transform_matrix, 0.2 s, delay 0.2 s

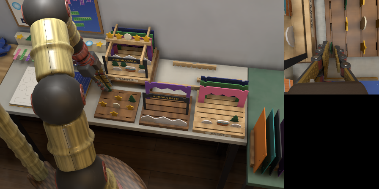R 405 403 55, 22 -22 -95, -84 -54 -7, 13. Base. Camera -62 -368 1172, 39 45 -81, 70 -71 -6
matrix: 0.505 -0.836 0.216 0.405 -0.810 -0.545 -0.216 0.403 0.298 -0.066 -0.952 0.055; gripper: 0.013
base: 0.000 0.000 0.000

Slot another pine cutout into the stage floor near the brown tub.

matrix: 0.505 -0.836 0.215 0.405 -0.810 -0.545 -0.216 0.403 0.298 -0.065 -0.952 0.052; gripper: 0.001
